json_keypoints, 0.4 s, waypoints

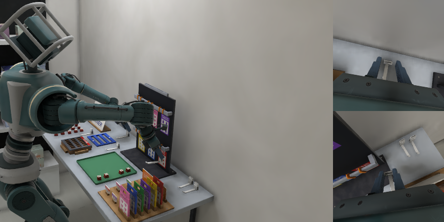R 550 -205 130, 49 -12 -86, -24 -97 -1, 24. L 656 322 49, 50 1 -87, 1 -100 0, 40. Base. Camera -289 -1354 866, 56 76 -34, 82 -57 7
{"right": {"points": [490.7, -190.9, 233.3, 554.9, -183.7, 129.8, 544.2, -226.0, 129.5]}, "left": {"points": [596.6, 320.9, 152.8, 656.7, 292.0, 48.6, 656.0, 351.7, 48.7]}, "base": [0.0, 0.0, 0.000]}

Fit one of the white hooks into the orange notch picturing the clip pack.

{"right": {"points": [486.3, -74.9, 330.9, 547.1, -56.1, 227.6, 546.5, -93.0, 227.1]}, "left": {"points": [596.6, 321.0, 152.9, 656.7, 292.1, 48.7, 656.0, 351.8, 48.9]}, "base": [0.1, 0.0, 0.000]}
